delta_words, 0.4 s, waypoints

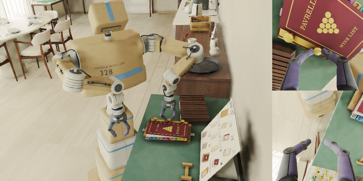R -139 871 1089, 0 100 0, 100 0 6, 36, tips 0 -27 146, 0 26 147. L 151 934 1300, 0 100 0, -96 0 -30, 18, tips 0 18 145, 0 -17 146. Base. Camera 1007, -3 48 88, 100 6 0

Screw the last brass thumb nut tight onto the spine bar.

R away 1 tipaway 0t500499500i500501500 L left 1 away 1 cw 24 close 18t500475488i500534481 B500500500
